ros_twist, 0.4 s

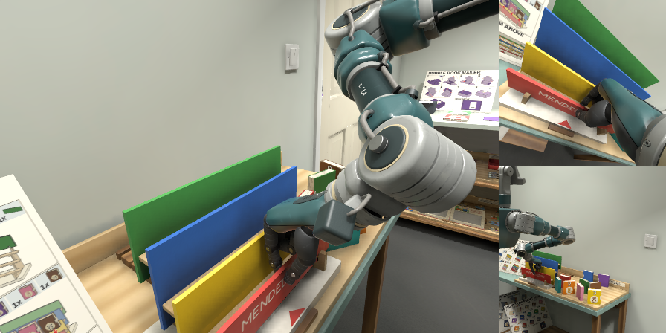R 383 72 103, 14 1 -99, 98 -11 14, 0, tips 15 40 124, 16 56 126, 6 45 63, -10 43 56, -22 42 51. Base. Camera 219 344 373, 59 -74 -34, -79 -61 -5

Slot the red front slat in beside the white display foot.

twist: {linear: {x: 0.004, y: -0.001, z: -0.024}, angular: {x: -0.01, y: -0.15, z: 0.00}}
gripper: {position: 0.000}
thumb: {thumb_x: 0.000, thumb_y: 0.000, thumb_z: 0.000}
index: {index_x: 0.000, index_y: 0.000, index_z: 0.000}
middle: {middle_x: 0.000, middle_y: 0.000, middle_z: 0.000}
ring: {ring_x: 0.000, ring_y: 0.000, ring_z: 0.000}
little: {little_x: 0.000, little_y: 0.000, little_z: 0.000}
cmd_vel: {linear: {x: 0.000, y: 0.000}, angular: {z: 0.000}}
